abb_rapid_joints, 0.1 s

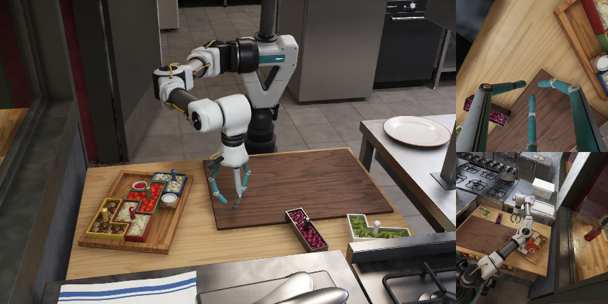R joints 107 34 -89 52 -88 100 12, 723 -247 895, -5 1 -100, -99 -13 4, 31, tips 0 -22 199, 19 11 199, -19 11 200. Torso joints 212. Base. Camera 1754 -418 1683, -85 13 -51, 15 99 0
MoveAbsJ [107.4,33.8,-88.6,52.4,-87.7,99.9,11.7], vmax, fine, tool0;
g_MoveTo 30.7;
Set_thumb [0.0,-21.9,199.5];
Set_index [18.6,10.9,199.4];
Set_middle [-18.7,10.9,199.8];
Set_torso [212.4];
Set_base [0.0,0.0,0.0];

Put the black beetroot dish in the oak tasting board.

MoveAbsJ [107.1,22.8,-88.5,45.0,-87.7,99.4,15.2], vmax, fine, tool0;
g_MoveTo 30.5;
Set_thumb [0.0,-21.2,199.5];
Set_index [18.1,10.9,199.3];
Set_middle [-18.8,10.8,199.4];
Set_base [0.0,0.1,0.0];
